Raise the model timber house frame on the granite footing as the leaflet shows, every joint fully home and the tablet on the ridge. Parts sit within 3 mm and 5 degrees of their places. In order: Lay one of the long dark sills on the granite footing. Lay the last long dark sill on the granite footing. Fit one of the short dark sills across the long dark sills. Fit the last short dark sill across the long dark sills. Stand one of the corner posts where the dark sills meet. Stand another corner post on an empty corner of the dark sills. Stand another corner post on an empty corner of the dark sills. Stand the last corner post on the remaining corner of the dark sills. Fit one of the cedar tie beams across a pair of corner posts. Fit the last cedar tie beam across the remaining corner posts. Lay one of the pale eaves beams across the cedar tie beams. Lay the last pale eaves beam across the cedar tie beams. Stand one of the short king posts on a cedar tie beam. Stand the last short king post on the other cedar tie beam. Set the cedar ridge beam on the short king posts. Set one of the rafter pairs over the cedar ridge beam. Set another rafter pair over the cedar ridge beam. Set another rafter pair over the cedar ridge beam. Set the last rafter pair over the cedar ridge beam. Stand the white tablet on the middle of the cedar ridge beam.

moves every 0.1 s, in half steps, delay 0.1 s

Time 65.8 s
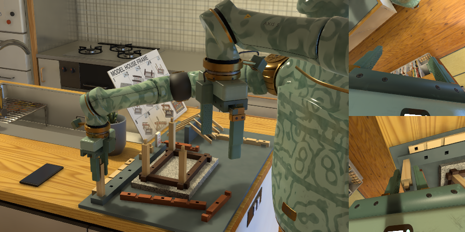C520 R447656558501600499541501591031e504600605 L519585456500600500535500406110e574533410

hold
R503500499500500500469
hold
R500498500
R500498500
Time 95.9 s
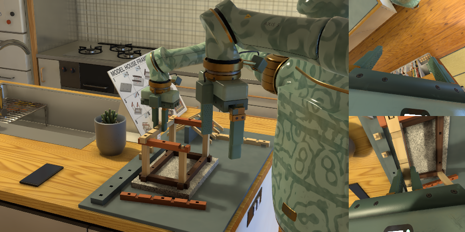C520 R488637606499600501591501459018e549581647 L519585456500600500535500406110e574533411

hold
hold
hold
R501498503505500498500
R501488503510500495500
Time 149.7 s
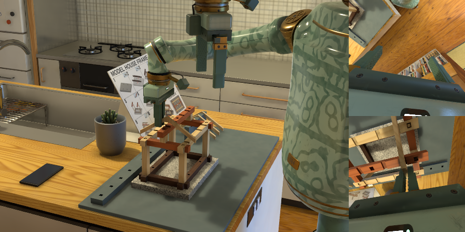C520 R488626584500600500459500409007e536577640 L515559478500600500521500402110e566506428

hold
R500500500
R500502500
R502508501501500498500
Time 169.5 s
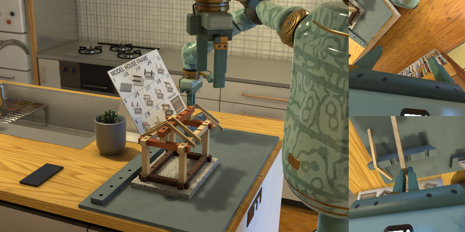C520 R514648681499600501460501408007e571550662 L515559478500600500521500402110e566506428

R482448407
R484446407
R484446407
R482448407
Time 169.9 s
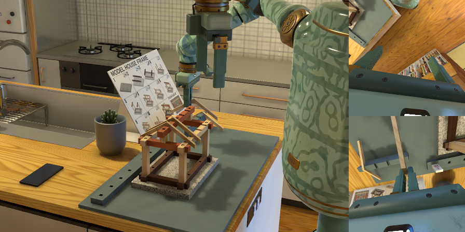C520 R511637662499600501460500408007e574544662 L515559478500600500521500402110e566506428

R480448406
R481446409499500497500
R480452406
R479466404
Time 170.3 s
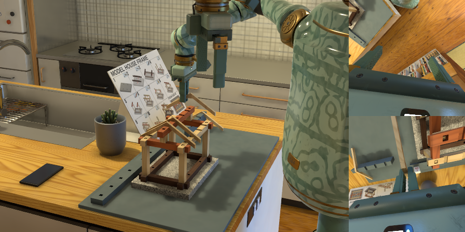C520 R507625643500600500460500408007e572544662 L515559478500600500521500402110e566506428

R478482399
R477492397
R479502404e444584478
R481512415e446570473
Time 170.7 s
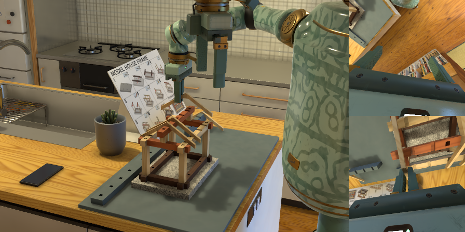C520 R502620622500600500460500409007e564557660 L515559478500600500521500402110e566506428

R486522438e460554475
R495536466
R498532487
R501518496
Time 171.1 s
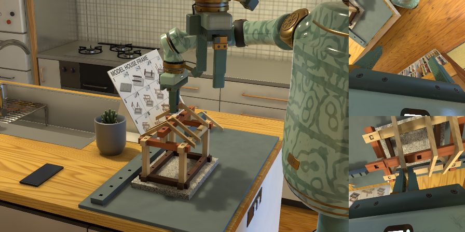C520 R499625609501600500460500409007e555569655 L515559478500600500521500402110e566506428

hold
hold
hold
R499502502
R497506503499502502500
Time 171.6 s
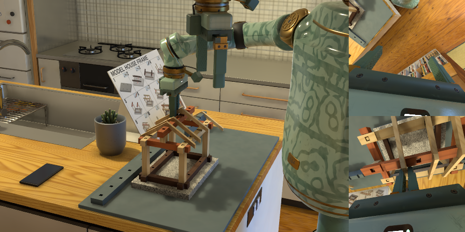C520 R499627608500600500460500409007e555571655 L515559478500600500521500402110e566506428

R497508501
R500508500
R500508500
R501508498
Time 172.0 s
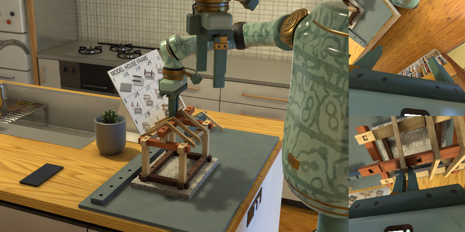C520 R499629609500600499459499409007e555571655 L515559478500600500521500402110e566506428

hold
R500500500
hold
hold
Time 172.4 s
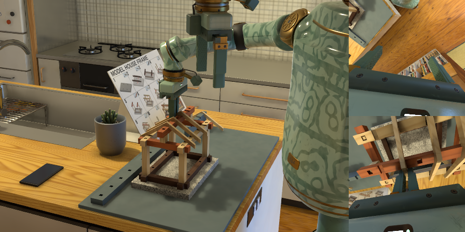C520 R499630609500600499459499409007e555571655 L515559478500600500521500402110e566506428

hold
R502500501500500500514
hold
hold
R501498498
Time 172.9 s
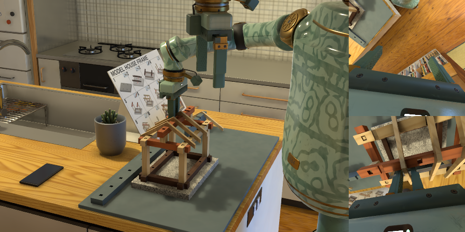C520 R499630609500600499459499409021e555571655 L515559478500600500521500402110e566506428

R501486498
R500464500
R504446508
R506442519
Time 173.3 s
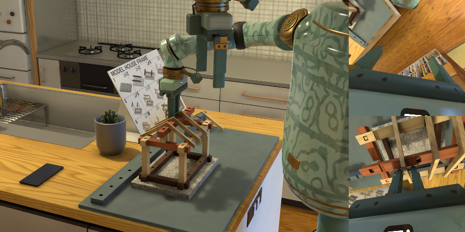C520 R499627609500600499459499409021e555570655 L515559478500600500521500402110e566506428

R510460537
R517488561
R522512582
R524524593
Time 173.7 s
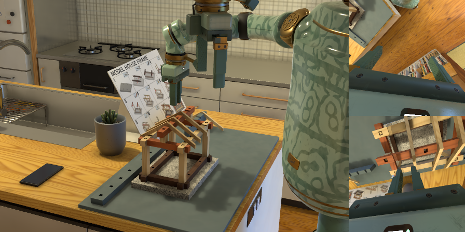C520 R500619616499600499459499409021e560562659 L515559478500600500521500402110e566506428

R525528598
R524530600
R524530600
R524530600
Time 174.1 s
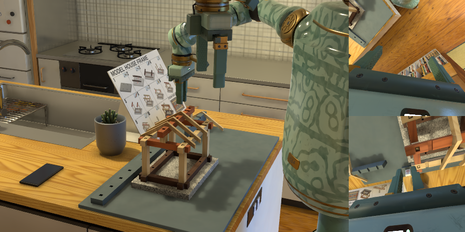C520 R505625636500600499459499409021e570547662 L515559478500600500521500402110e566506428

R525530598
R525530598
R524530600
R524530600
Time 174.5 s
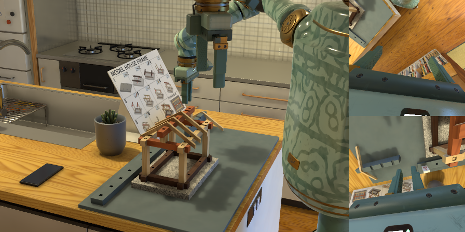C520 R510632657500600499459499409021e575541662 L515559478500600500521500402110e566506428

R525530598
R525530598
R524530600
R523530599
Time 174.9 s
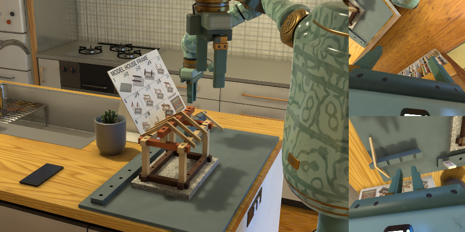C520 R515638676500600499459499409021e575543662 L515559478500600500521500402110e566506428

R520532594502498501500
R520534583
R514538562
R507542534
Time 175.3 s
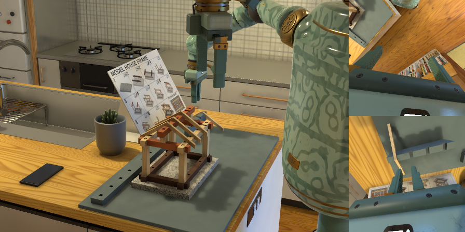C520 R520645698500600500460500408021e571551662 L515559478500600500521500402110e566506428

R502534513
R501518503
hold
R501500498
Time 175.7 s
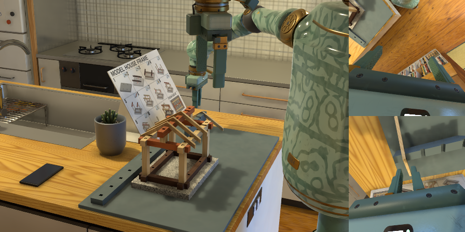C520 R521652703500600500460500408021e568558662 L515559478500600500521500402110e566506428

hold
R500506500
R500514500
R500526500
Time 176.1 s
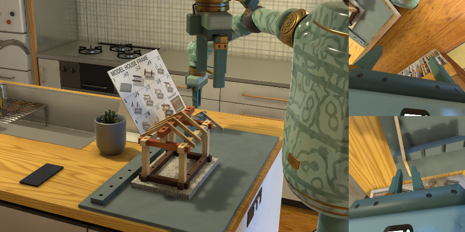C520 R522652703500600500460500408021e568558661 L515559478500600500521500402110e566506428

R500536500
R500544500
R498546499
R498534499
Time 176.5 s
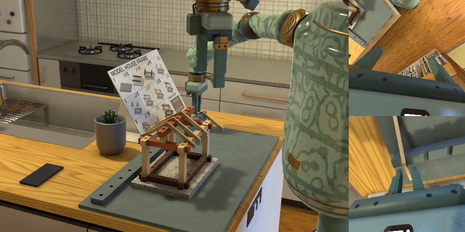C520 R522660703500600500460500408021e565565660 L515559478500600500521500402110e566506428

R500516500
hold
hold
hold
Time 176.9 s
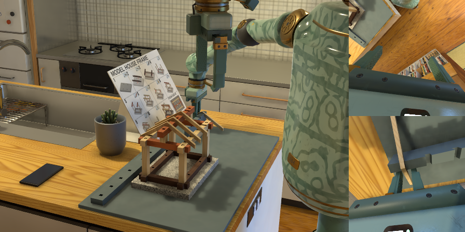C520 R521664703500600500460500408021e563569659 L515559478500600500521500402110e566506428

R500498500500500500479
hold
hold
hold
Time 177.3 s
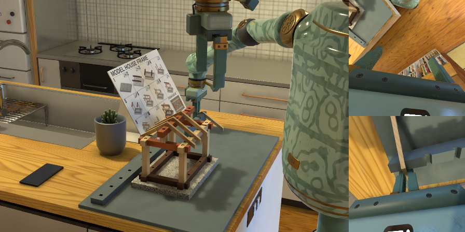C520 R521664703500600500460500408007e563569659 L515559478500600500521500402110e566506428

R501486498
R501464498
R501446485
R497438465
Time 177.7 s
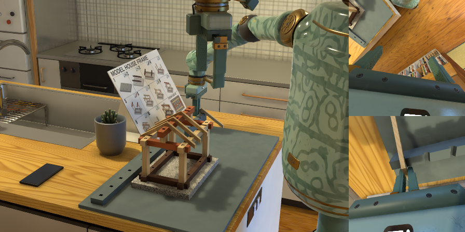C520 R521660703500600501460500408007e565566660 L515559478500600500521500402110e566506428

R491442442
R485448421
R482454407
R481456402
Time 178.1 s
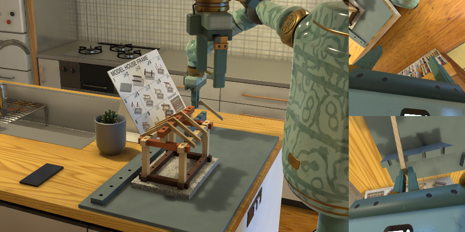C520 R519648690499600501460501408007e571551662 L515559478500600500521500402110e566506428

R481456402
R481458404e511478500
R481458404499500497500e511486500
R481456404
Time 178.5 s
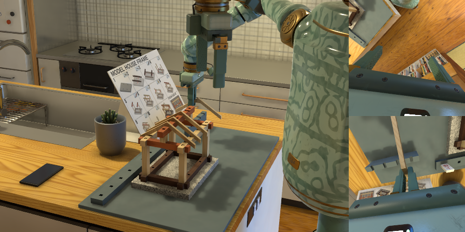C520 R514639670499600501460500408007e575543662 L515559478500600500521500402110e566506428

R481456404
R481456402
R481456402
R479456404
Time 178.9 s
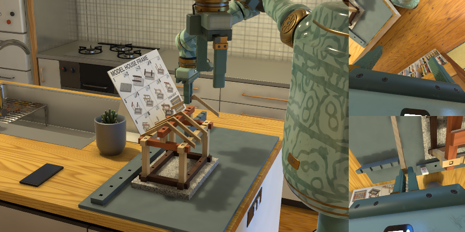C520 R510629650500600501460501408007e575541662 L515559478500600500521500402110e566506428

R479460404
R479468402
R479482408
R482498419
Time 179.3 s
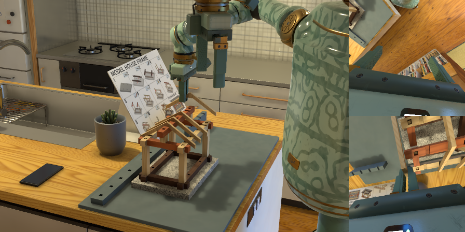C520 R506622629500600500460500408007e570547662 L515559478500600500521500402110e566506428

R488516443
R494532468
R498532487
R499518496
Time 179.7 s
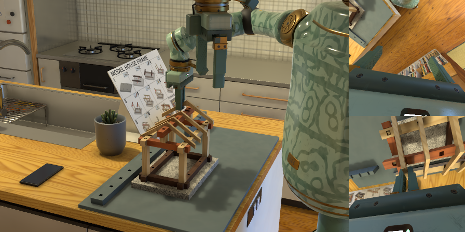C520 R504626619500600500460500409007e563559660 L515559478500600500521500402110e566506428

hold
hold
hold
R499502502499500502500
R499506502499502502500
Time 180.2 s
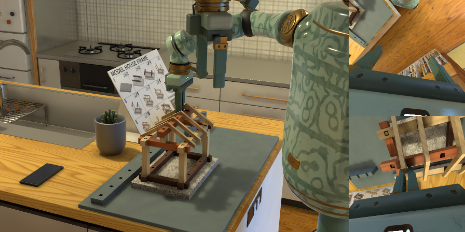C520 R503627619500600500459500409007e563560660 L515559478500600500521500402110e566506428

R499510502
R500510500
R500510500
R500508500
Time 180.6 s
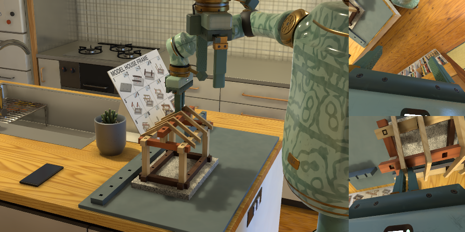C520 R503629619499600499459499409007e563561660 L515559478500600500521500402110e566506428

hold
hold
R503498499
hold
hold
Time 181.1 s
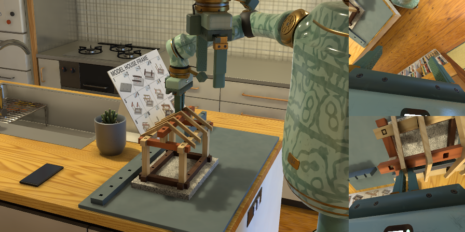C520 R503630619499600500459499409007e563561660 L515559478500600500521500402110e566506428

R500500500
R500500500500500500514
hold
hold
hold
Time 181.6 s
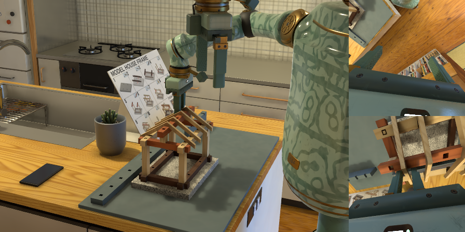C520 R503630619499600500459499409021e563561660 L515559478500600500521500402110e566506428

R500494500
R502474501
R501454503500496500500
R495450509500484500500
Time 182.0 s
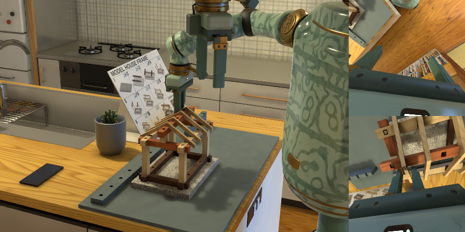C520 R503627619499600500459499409021e563560660 L515559478500600500521500402110e566506428

R488456517500470500500
R482476528500454500500
R477496536500442500500
R475516540501436498500
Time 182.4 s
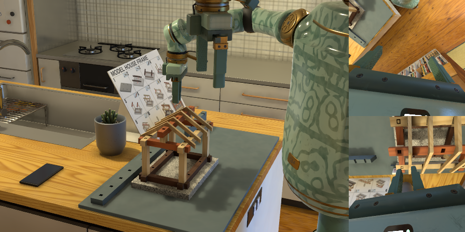C520 R500619624499600499484499401021e564557660 L515559478500600500521500402110e566506428

R473524541501434498500
R473530541500432500500
R473534541502432501500
R475538540502432501500
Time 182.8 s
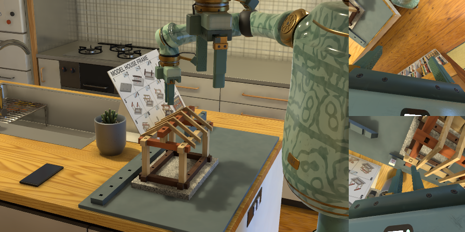C520 R495625632500600499532499405021e562561660 L515559478500600500521500402110e566506428

R473542539502432501500
R473556541502432501500e487534489
R473570541500434500500e482538485
R474578538500438500500e481548481
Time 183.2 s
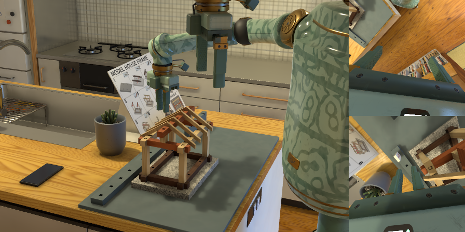C520 R490634640500600499568499427021e559567658 L515559478500600500521500402110e566506428

R475578534501444503500
R484568522501464503500
R492552510501482503500
R499528502
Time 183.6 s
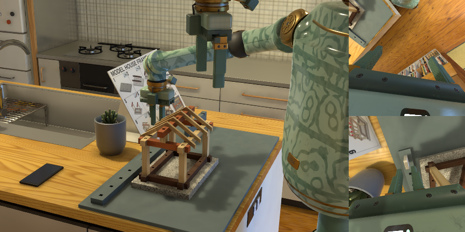C520 R485651647501600499591499459021e555578653 L515559478500600500521500402110e566506428

hold
hold
hold
R500512500500502500503
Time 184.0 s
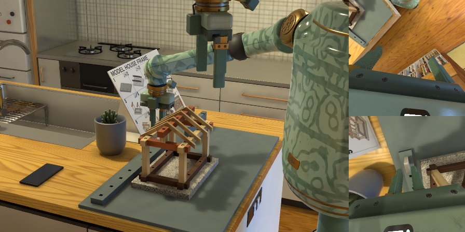C520 R485654647500600499592500460021e555579653 L515559478500600500521500402110e566506428

R500524500499502502500
R501534498
R500536500
R502538501
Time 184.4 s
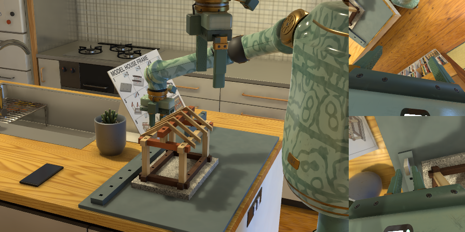C520 R485659647499600499591500459024e555582652 L515559478500600500521500402110e566506428

R500536500
R500522500
hold
R502500501
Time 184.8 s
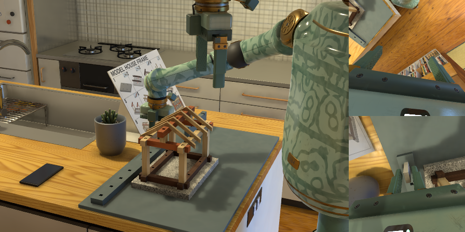C520 R485665647499600499591500459024e554586649 L515559478500600500521500402110e566506428

hold
hold
hold
R500500500500500500476
hold
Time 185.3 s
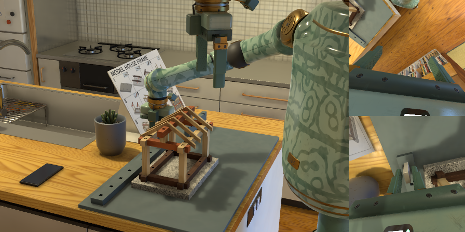C520 R485665647499600499591500459024e554586649 L515559478500600500521500402110e566506428

hold
hold
R500484500
R502460501
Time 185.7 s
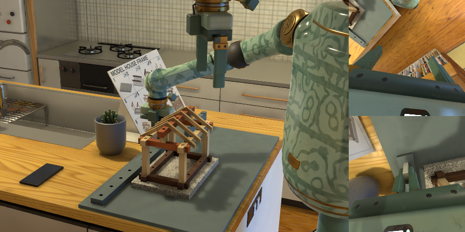C520 R485665647499600499591500459009e554586649 L515559478500600500521500402110e566506428

R502432501
R504410501
R505396491
R511396474
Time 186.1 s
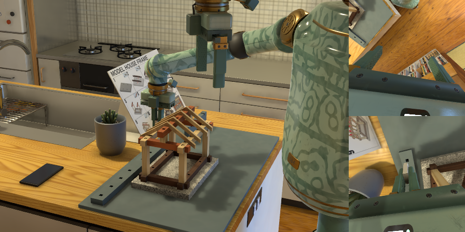C520 R485650647499600500591501459009e556578653 L515559478500600500521500402110e566506428

R517402457
R522408444
R526414433499500497500
R528418425
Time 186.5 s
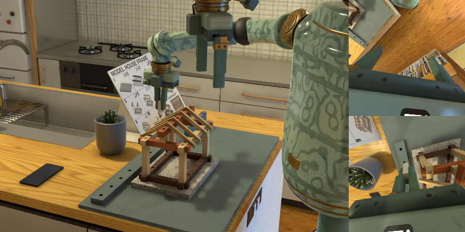C520 R488630638498600500591501459009e559567657 L515559478500600500521500402110e566506428

R528428419
R530438413
R532448409
R534452404501500498500
